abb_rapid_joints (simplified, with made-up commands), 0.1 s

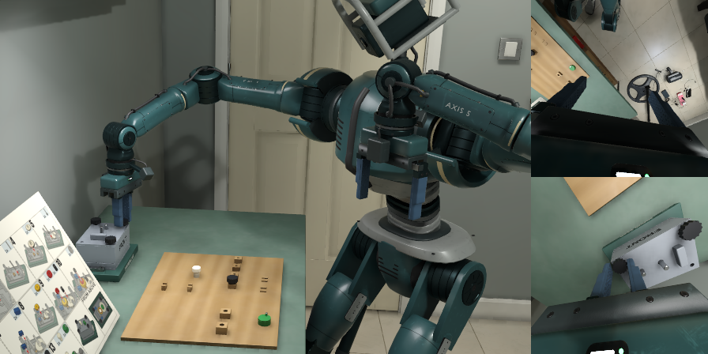R joints 100 61 -118 81 98 -72 74, 493 -427 99, 0 -1 -100, 84 55 0, 27. L joints 110 67 -79 130 115 -106 68, 308 249 314, 0 0 -100, 0 100 0, 110. Torso joints 363. Base. Camera 1094 943 671, -58 -76 -30, -80 59 3
T_ROB_R: MoveAbsJ [99.9,61.1,-118.0,80.9,97.9,-72.0,74.1], v10, fine, tool0;
T_ROB_R: g_MoveTo 27.1;
T_ROB_L: MoveAbsJ [109.5,66.5,-79.1,129.6,115.2,-106.4,67.6], v10, fine, tool0;
T_ROB_L: g_MoveTo 110.0;
Set_torso [363.3];
Set_base [0.0,0.0,0.0];

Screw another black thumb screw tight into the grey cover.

T_ROB_R: MoveAbsJ [100.1,60.7,-118.1,80.8,97.8,-72.3,43.4], v20, fine, tool0;
T_ROB_L: MoveAbsJ [109.6,66.5,-79.1,129.6,115.3,-106.5,67.6], v10, fine, tool0;
Set_base [-0.1,-0.2,0.0];
